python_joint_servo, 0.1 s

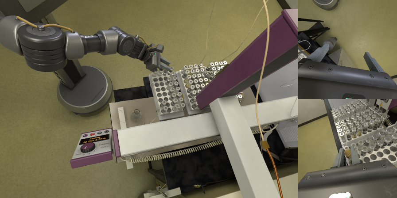R joints 96 0 -115 77 -25 -27 -51, 707 110 1139, 69 45 -56, 55 -84 0, 21. L joints -33 137 20 84 -71 40 113, 498 538 1287, 0 0 -100, 0 100 0, 110. Torso joints 884. Camera 794 -339 1769, -10 37 -92, 83 54 12
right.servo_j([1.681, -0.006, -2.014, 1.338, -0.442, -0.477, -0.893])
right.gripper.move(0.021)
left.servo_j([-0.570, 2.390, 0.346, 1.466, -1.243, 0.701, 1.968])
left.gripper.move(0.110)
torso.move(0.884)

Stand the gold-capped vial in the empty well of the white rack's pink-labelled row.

right.servo_j([1.673, -0.007, -2.019, 1.335, -0.432, -0.480, -0.898])
right.gripper.move(0.000)
